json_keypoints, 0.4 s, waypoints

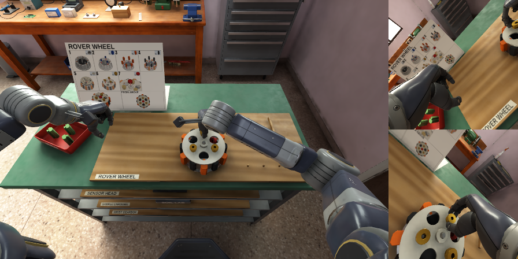R 518 -35 97, 0 -1 -100, 99 10 0, 18, tips 16 30 124, 24 64 125, 6 62 125, -10 43 56, -22 42 51. L 474 295 174, 0 0 -100, -96 26 0, 23, tips 15 -20 125, 15 -73 126, 7 -44 74, -10 -40 66, -21 -39 60. Base. Head 0 52. Camera 107 0 638, 61 0 -79, 0 -100 0
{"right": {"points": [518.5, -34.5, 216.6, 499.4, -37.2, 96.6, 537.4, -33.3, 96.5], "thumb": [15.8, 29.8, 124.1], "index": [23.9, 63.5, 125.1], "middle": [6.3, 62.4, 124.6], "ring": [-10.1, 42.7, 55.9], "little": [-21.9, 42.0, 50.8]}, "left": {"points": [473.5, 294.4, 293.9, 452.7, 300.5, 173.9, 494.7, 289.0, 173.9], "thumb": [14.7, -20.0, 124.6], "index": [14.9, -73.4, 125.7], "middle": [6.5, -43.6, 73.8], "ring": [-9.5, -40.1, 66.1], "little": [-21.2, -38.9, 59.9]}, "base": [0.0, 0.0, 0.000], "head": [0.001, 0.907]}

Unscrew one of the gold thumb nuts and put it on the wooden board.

{"right": {"points": [518.9, -35.2, 216.8, 511.5, -44.0, 96.8, 525.7, -25.7, 96.8], "thumb": [17.5, 51.6, 116.1], "index": [22.4, 54.3, 122.0], "middle": [6.3, 54.6, 121.6], "ring": [-10.1, 43.2, 55.7], "little": [-21.3, 41.3, 50.9]}, "left": {"points": [474.2, 294.9, 293.6, 453.4, 300.9, 173.6, 495.1, 289.5, 173.7], "thumb": [14.9, -20.1, 124.6], "index": [14.5, -73.2, 125.8], "middle": [6.4, -42.9, 73.7], "ring": [-9.6, -40.1, 65.7], "little": [-20.6, -38.9, 60.0]}, "head": [0.003, 0.907]}
